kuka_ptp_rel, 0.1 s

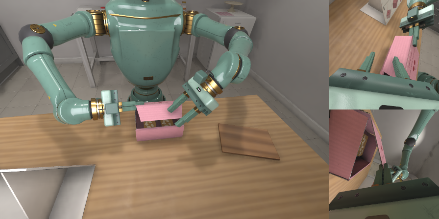R joints 110 33 -126 72 1 78 94, 575 -75 132, -15 98 -12, -59 1 80, 1. L joints 105 22 -90 60 -73 73 -69, 658 28 146, 7 -71 -70, -98 -17 8, 52. Torso joints 232. Base. Camera 996 -90 491, -72 17 -67, 19 98 5

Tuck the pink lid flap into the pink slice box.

R: PTP_REL {A1 -0.93, A2 -0.02, A3 1.02, A4 -0.69, A5 -0.83, A6 0.15, A7 1.43}
R: GRIP(0.0)
L: PTP_REL {A1 -0.63, A2 -0.70, A3 -0.21, A4 -1.25, A5 0.19, A6 0.92, A7 -1.39}
L: GRIP(51.3)
